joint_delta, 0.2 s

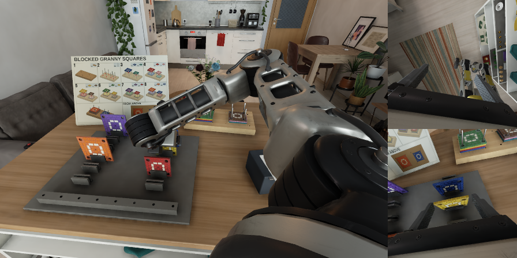R joints 100 61 -120 117 -136 91 -59, 454 -393 74, 37 -61 -70, -86 -52 0, 90. L joints 115 83 -85 127 -68 112 -132, 290 330 241, 0 0 -100, 0 -100 0, 110. Torso joints 404. Base. Head -53 34. Camera 93 -71 445, 49 -66 -56, -80 -60 0

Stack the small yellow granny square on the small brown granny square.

R491498497497492494507500 B500500500 E501500
